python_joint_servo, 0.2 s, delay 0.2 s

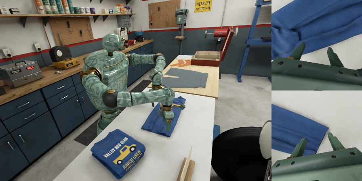R joints 98 29 -89 70 -124 104 -26, 632 -192 65, -1 4 -100, 56 -82 -4, 70. L joints 108 6 -99 87 123 -98 74, 515 -26 88, 4 1 -100, -58 -81 -3, 70. Torso joints 237. Base. Camera 822 -821 631, -46 76 -45, 87 48 -8
right.servo_j([1.715, 0.506, -1.561, 1.224, -2.165, 1.816, -0.453])
right.gripper.move(0.070)
left.servo_j([1.882, 0.112, -1.730, 1.511, 2.145, -1.714, 1.297])
left.gripper.move(0.070)
torso.move(0.237)
base.move(0.000, 0.000, 0.000)

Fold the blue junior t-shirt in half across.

right.servo_j([1.691, 0.501, -1.530, 1.189, -2.191, 1.814, -0.209])
left.servo_j([1.909, 0.032, -1.782, 1.530, 2.139, -1.652, 1.570])
